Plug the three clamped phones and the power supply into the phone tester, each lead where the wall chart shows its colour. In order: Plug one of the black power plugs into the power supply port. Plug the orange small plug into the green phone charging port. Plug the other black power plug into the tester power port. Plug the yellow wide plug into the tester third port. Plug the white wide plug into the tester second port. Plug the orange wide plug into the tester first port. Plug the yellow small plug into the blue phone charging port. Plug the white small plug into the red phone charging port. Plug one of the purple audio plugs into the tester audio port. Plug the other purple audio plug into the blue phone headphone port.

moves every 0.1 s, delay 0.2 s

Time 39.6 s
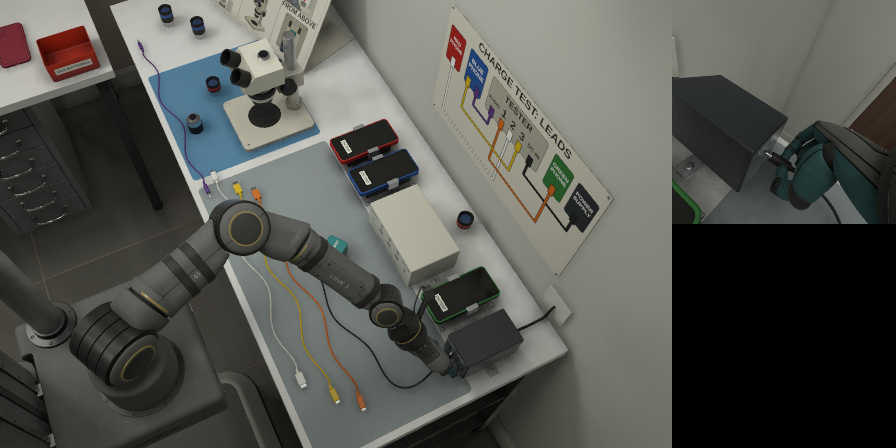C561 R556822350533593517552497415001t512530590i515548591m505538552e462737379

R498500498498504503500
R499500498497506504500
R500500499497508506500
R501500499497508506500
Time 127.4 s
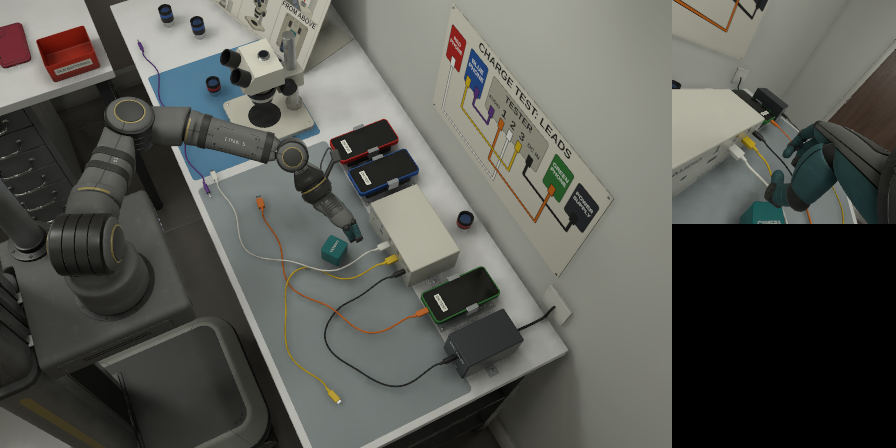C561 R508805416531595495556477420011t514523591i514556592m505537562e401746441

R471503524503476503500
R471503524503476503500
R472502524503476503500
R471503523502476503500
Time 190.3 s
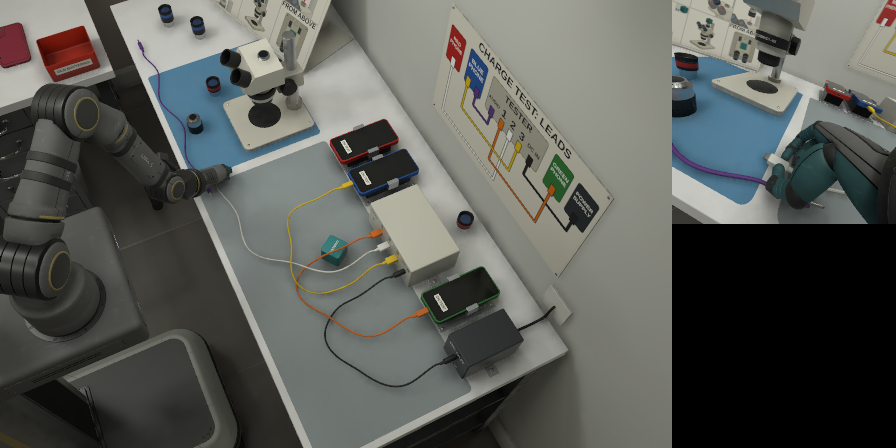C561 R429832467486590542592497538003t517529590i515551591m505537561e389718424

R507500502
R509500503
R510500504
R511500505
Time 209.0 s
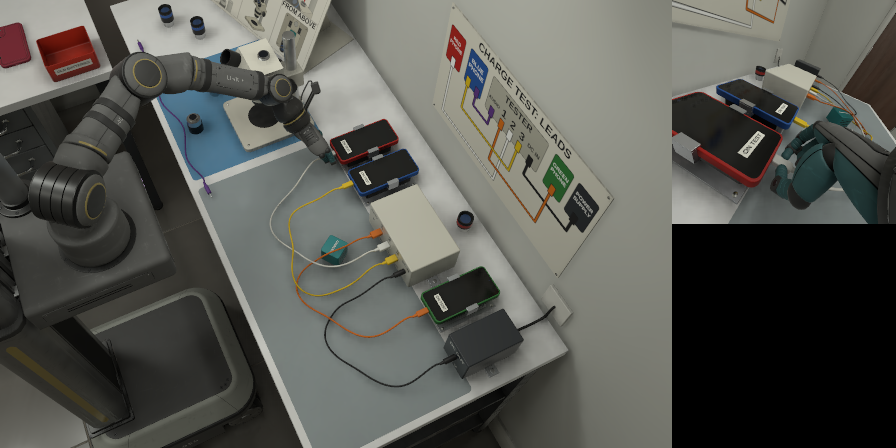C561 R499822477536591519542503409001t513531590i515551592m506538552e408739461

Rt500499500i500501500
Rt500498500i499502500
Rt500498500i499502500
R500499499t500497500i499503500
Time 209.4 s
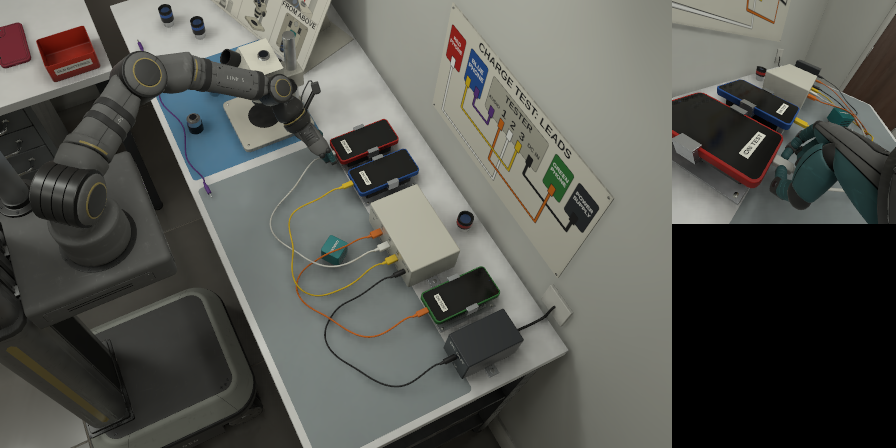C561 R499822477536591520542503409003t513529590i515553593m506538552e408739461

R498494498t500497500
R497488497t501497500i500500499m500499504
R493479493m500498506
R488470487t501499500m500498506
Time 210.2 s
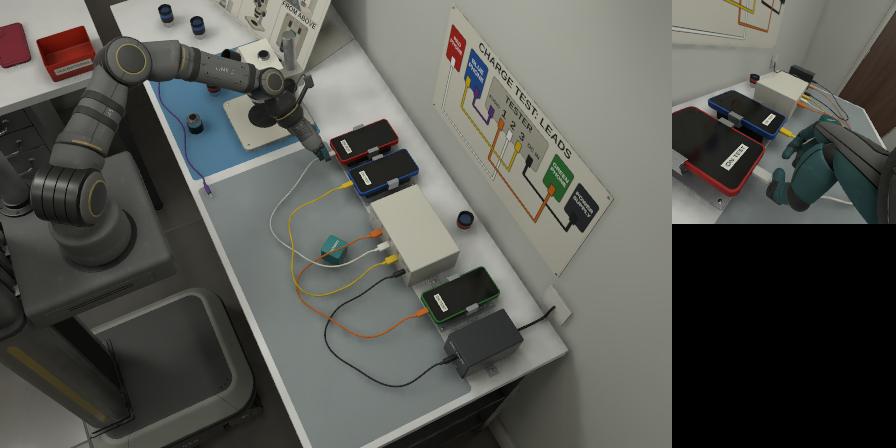C561 R493809472537591520542503409007t514525590i515554592m506536561e400725461

R443462482499519501500
R439464485498522501500
R437466488498524501500
R437469490498525501500
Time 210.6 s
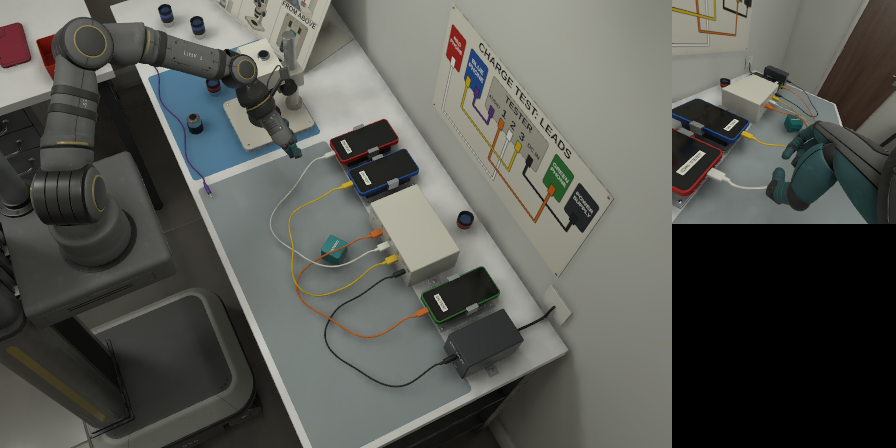C561 R475797465539591513525503403007t514526590i515554592m506537562e386713458

R438474491498525501500m500500501
R440481492498525501500
R444490494498526502500
R447499497498526502500
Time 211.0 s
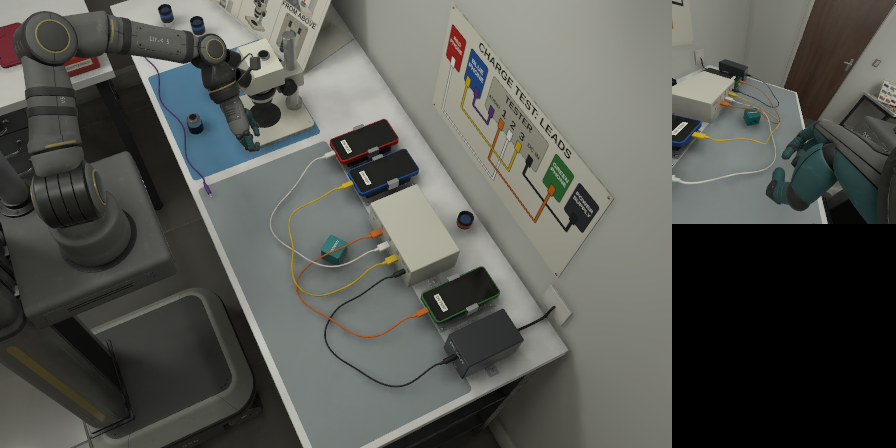C561 R455788462540592501499502400007t514526590i515554592m506537562e375707453

R452510499498526502500
R455519501498526502500e488521510
R459529502498526502500e487533516
R462536504498526502500e486543519
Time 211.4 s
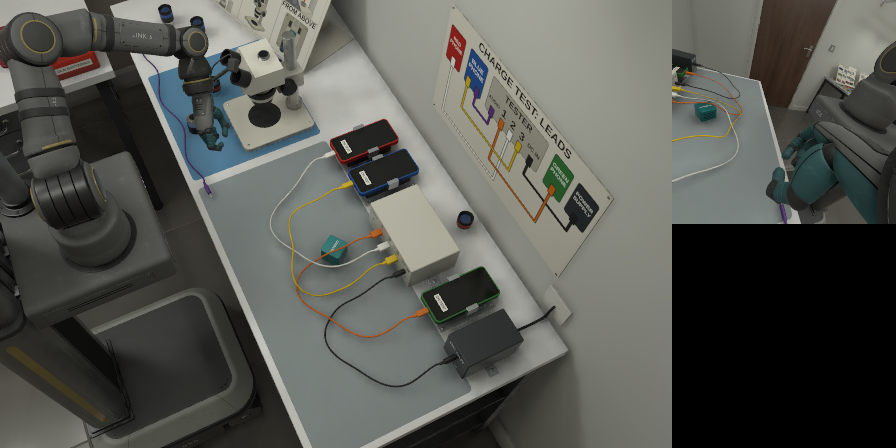C561 R438789461537592488470500405007t514526590i515554592m506537563e371709453

R465541505499526502500e488547519
R468543505500524502500e490547516
R474545504500520502500e496541513
R479546503500516502500e499541511
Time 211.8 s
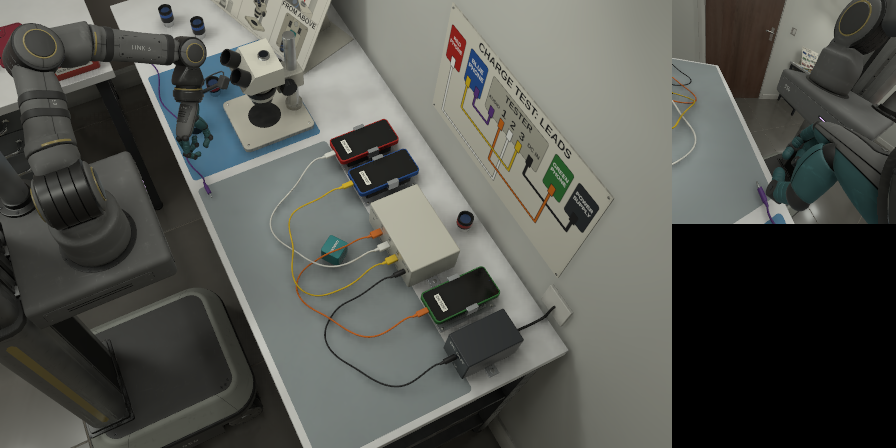C561 R426801462531592477444498417007t514526590i515554592m506537563e366723459

R487542502500511501500e499537508
R493536501e499534506
R497527500e498525503
R499519499e499519502
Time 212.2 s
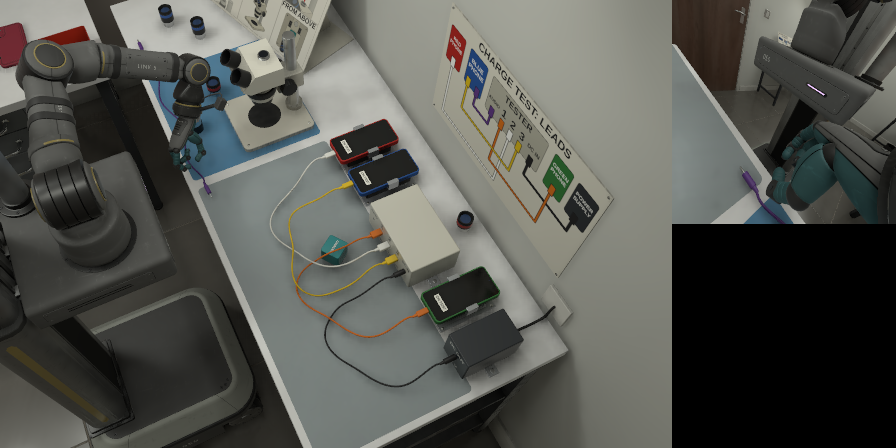C561 R420816463526592472433497426007t514526590i515554592m506537563e366736462

hold
hold
R501501499
hold
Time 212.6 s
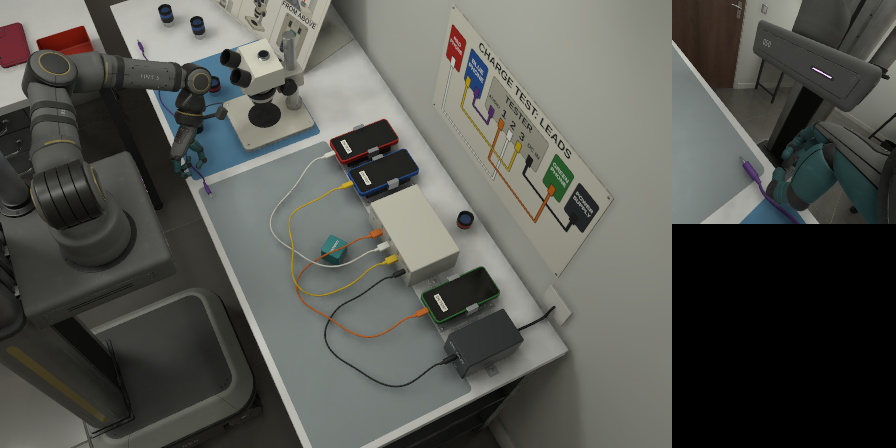C561 R420820463526593472432497426007t514526590i515554592m506537563e365740462

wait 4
R503503499t500497500i500502499
R505508497
R509516494i500502500
R511521491
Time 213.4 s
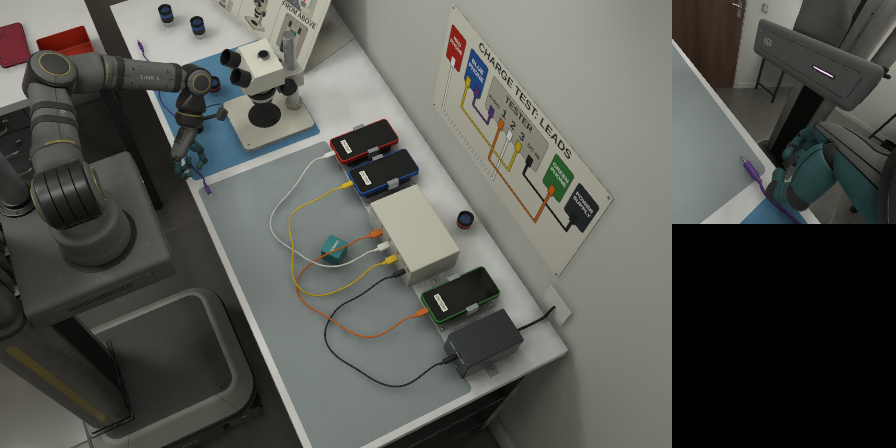C561 R420821463526593472433497426009t514524590i515555591m506537563e366741462

R511523491
R510522491500500501500
R508517494
R506512495
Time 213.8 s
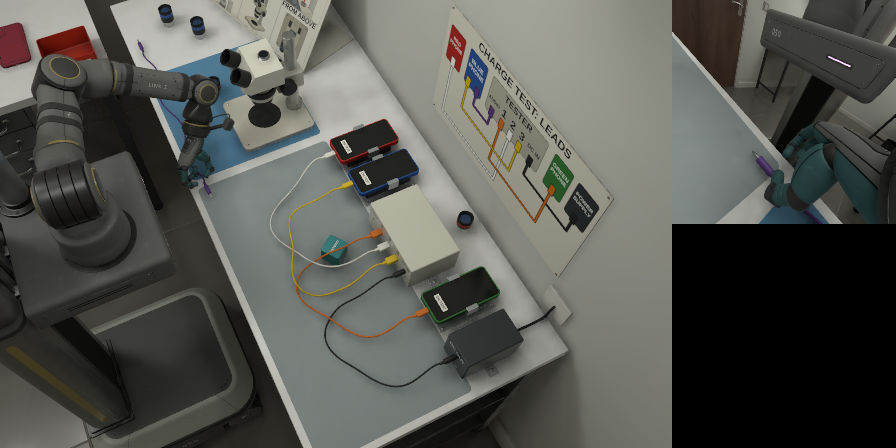C561 R423829460526593472432497426011t514523590i515556592m506537563e369745463

R504508497
R503506498
hold
hold
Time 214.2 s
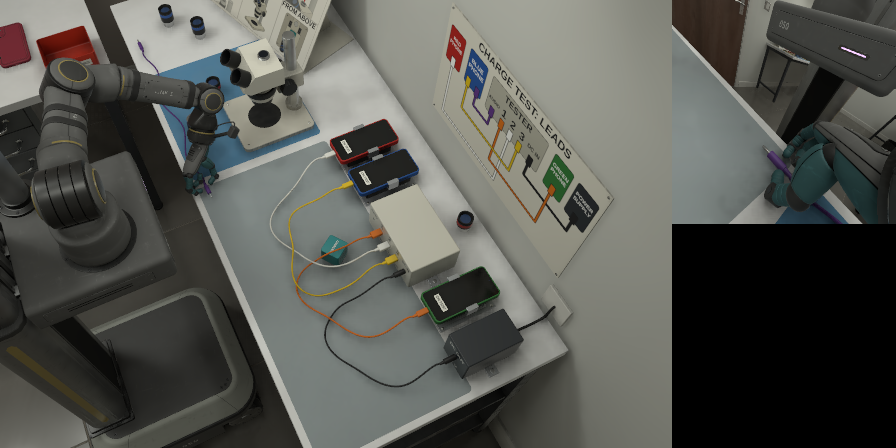C561 R425832459525593472433496426011t514523590i515556592m506537563e371747464

hold
Rt500504501i500495500
hold
Ri500495500
Ri501495500
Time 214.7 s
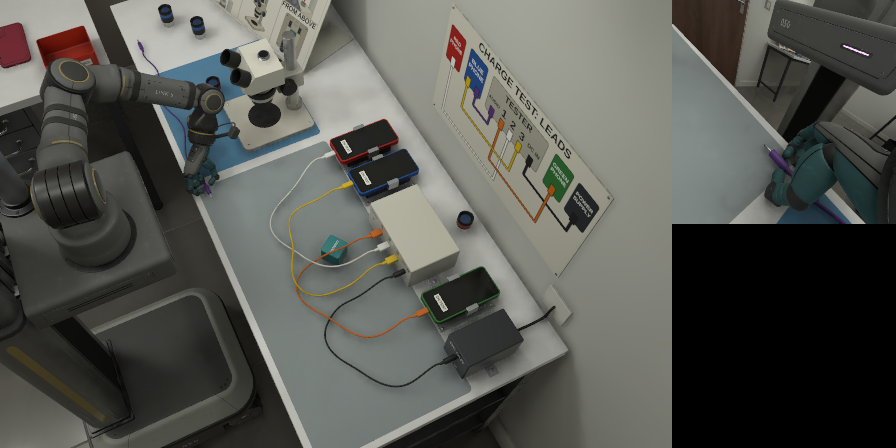C561 R425832459525593473433497426007t515525590i515553592m506537563e371747464

Rt500502501i501495500
Ri501495500
Rt500498500i500499499
Rt500504498i501495497m500500499
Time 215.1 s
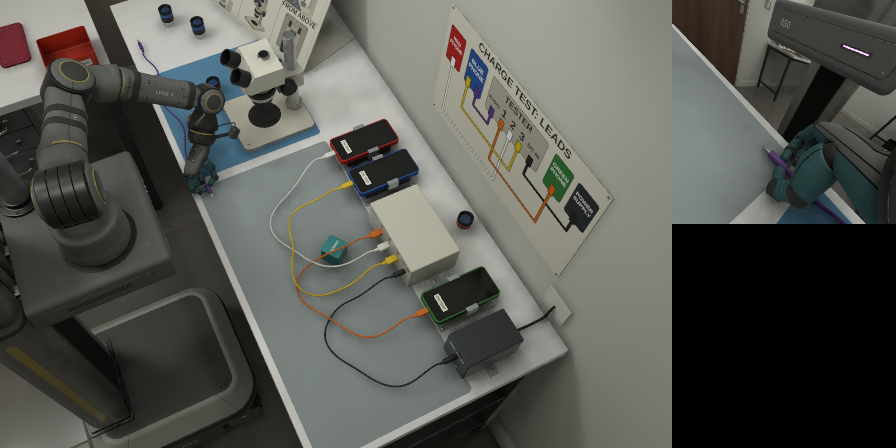C561 R425832459525593473433497426002t515527590i516548592m506537563e371747464

Rt501510495i502490493m500500497
Rt501514493i502488492
Rm500500497
Rt501512495i502489494m500500497
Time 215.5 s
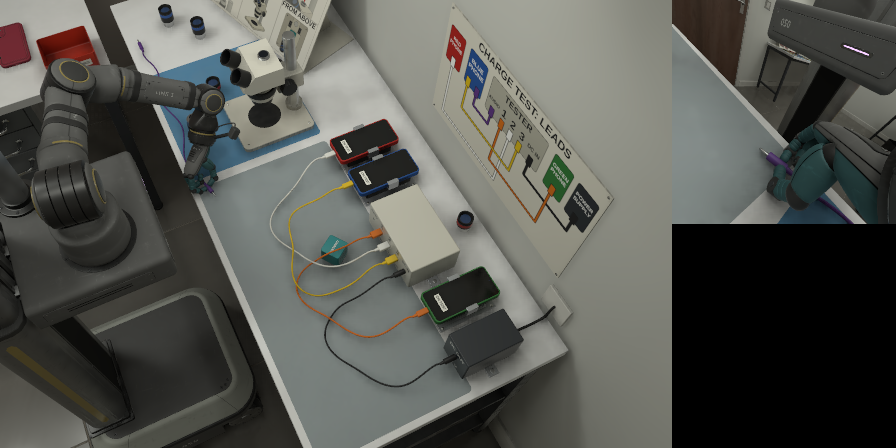C561 R425833459525593473433497426000t515529589i516545590m506537560e371747464

Rt501510496i501491495
Rt502511495i502489494m500500497
Rt502513494i502488493
Ri502487492m500500497
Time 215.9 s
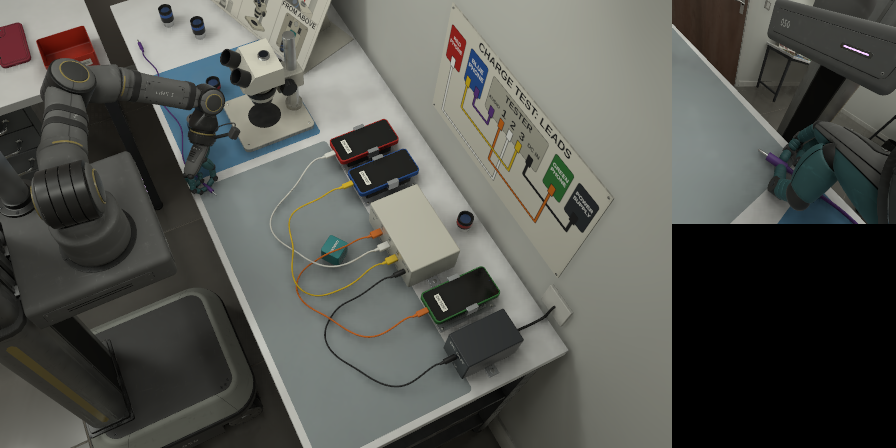C561 R425832459525593472432496426000t515529589i516546591m506537557e371747464

R501500499t502513493
R502497497m500500498
R503492493
R506483487t502512494i502489493m500501499
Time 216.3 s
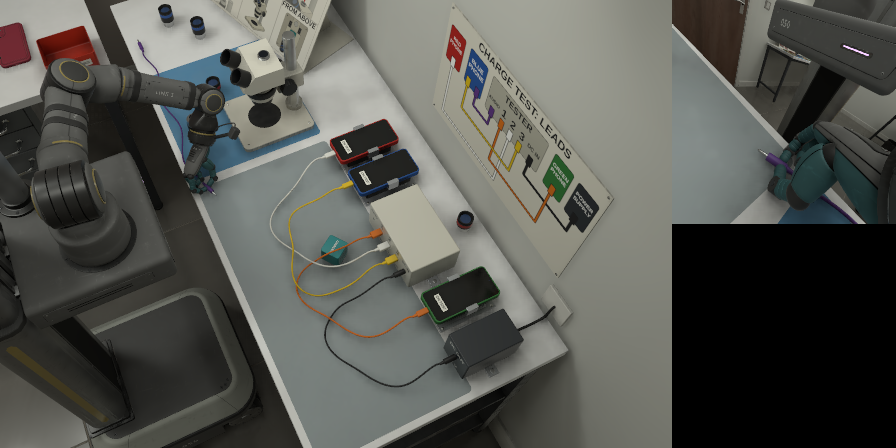C561 R425832459525593472432496426000t515529589i516545591m506537554e371747464

R510475481t501507497i501493496m500501499
R515468474t501505498i501495497e494483498
R518465467
R521463463t501506497
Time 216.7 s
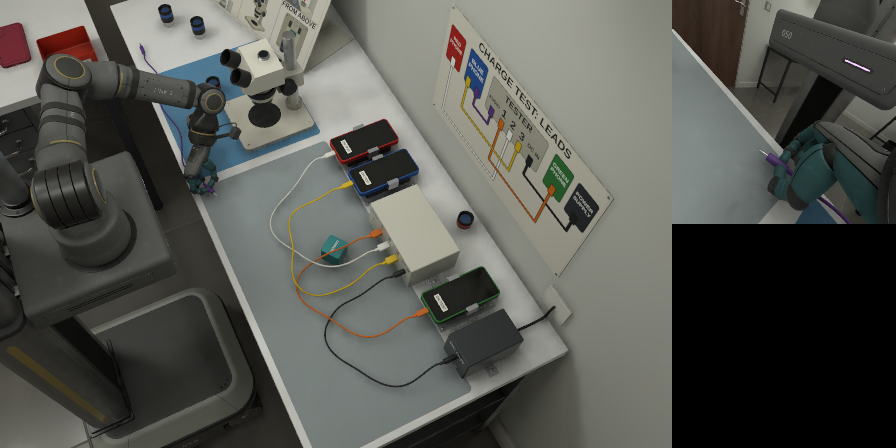C561 R428825454525593473432497426000t515529590i516545591m506538553e370743464

R523463459t501508496i501493496
R524466457t502510495i501491494
R525470454t502511495i502490494
R526476451t502512494i501489493e512493502
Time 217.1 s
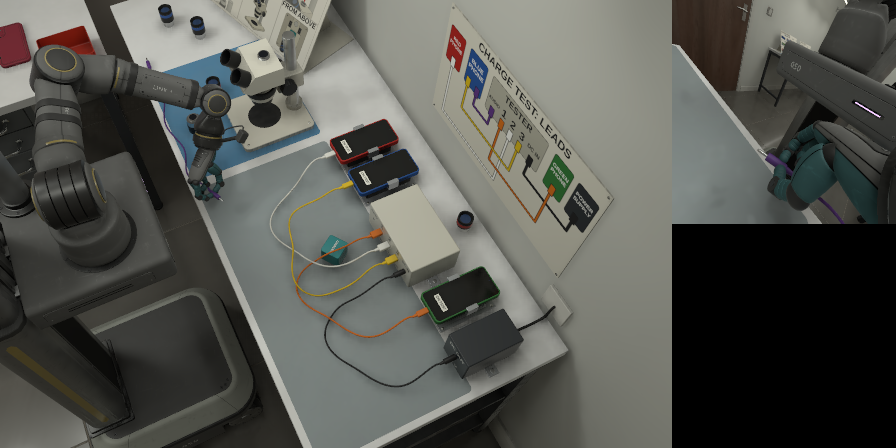C561 R434814441525593473432497426000t515529590i517545591m506538553e370736463

R527481449t502514493i502488492
R527487448
R527491448t503515492i503486491
R525494451
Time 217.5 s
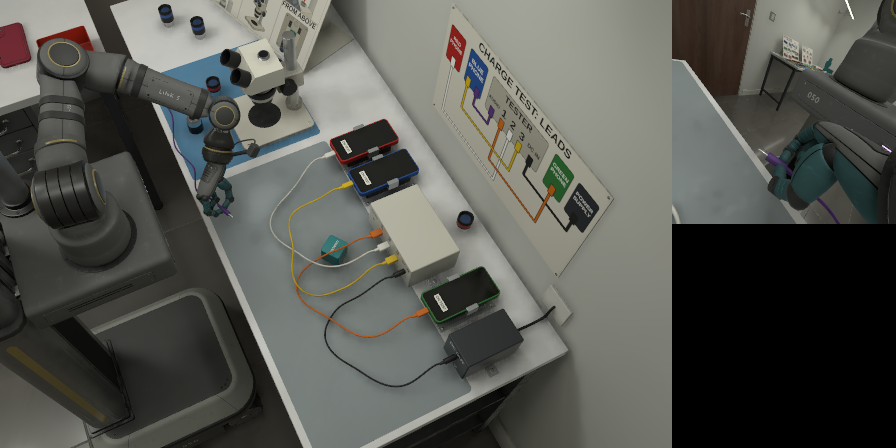C561 R443807425525593473432497426000t515529590i516545591m506538553e375734464

R523496456
R519498463
R515499470
R511499478
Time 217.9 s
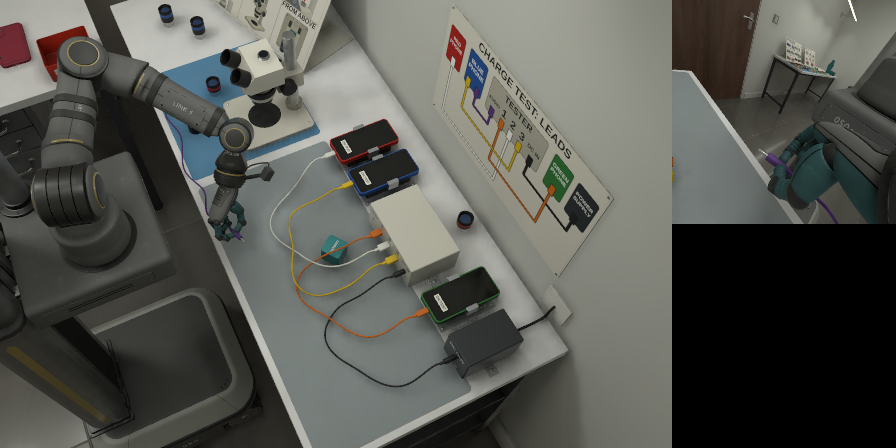C561 R450805410525593473432496426000t515529590i516545592m506538553e385734465

R508499485t502511494i502490494
R505499491t501507497i501493497
hold
hold
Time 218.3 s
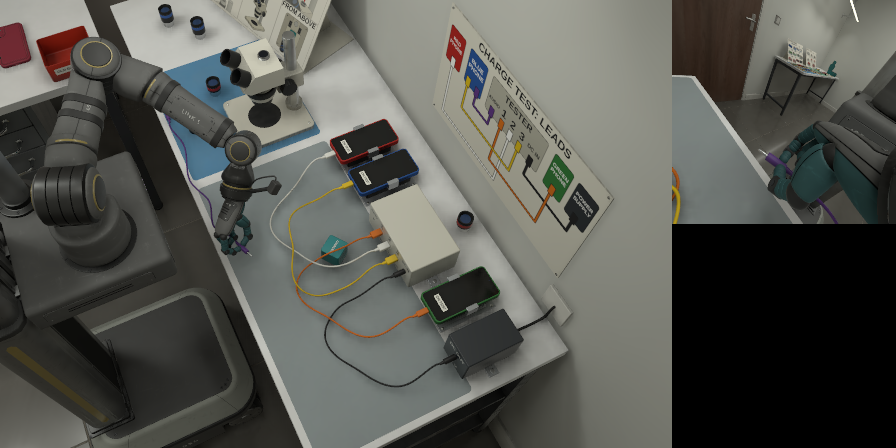C561 R453805404525593473432496426000t515529590i516545592m506538553e390734465

hold
hold
B500499500
B500490500
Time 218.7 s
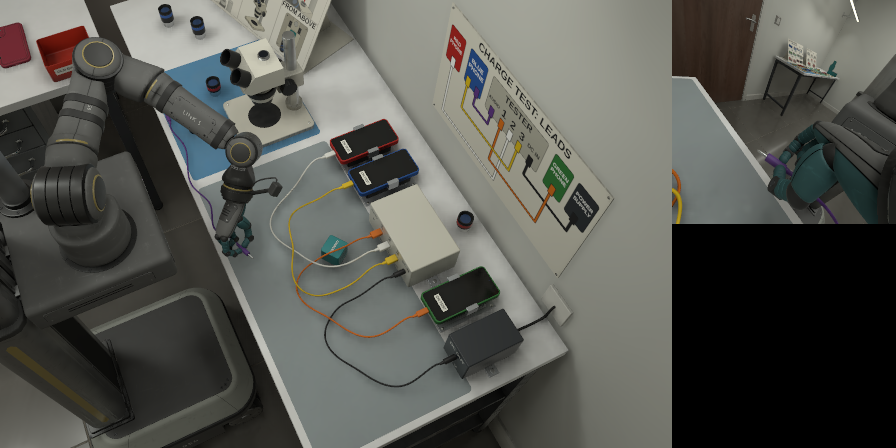C561 R453805404525593472432496426000t515529590i516545592m506538553e390734465

B500476500
B500461500
B499450500
B499443500
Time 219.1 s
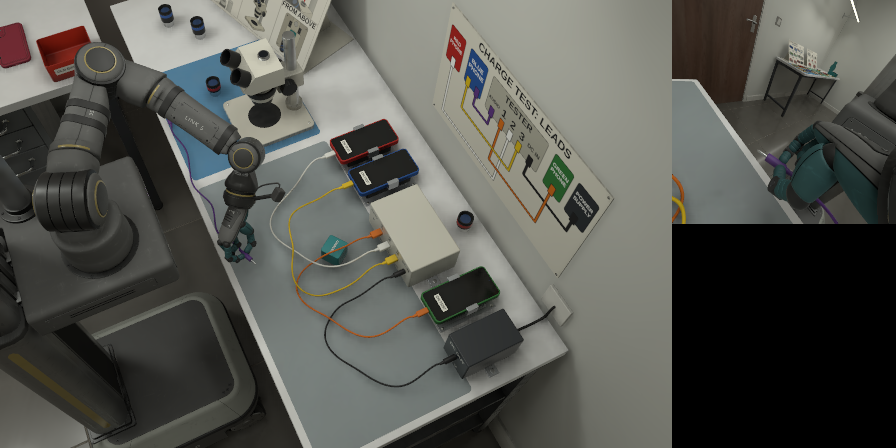C561 R457805396525593472432496426000t515529590i516545592m506538553e394734457

B499444500
B499450500
B499461499
B500475499
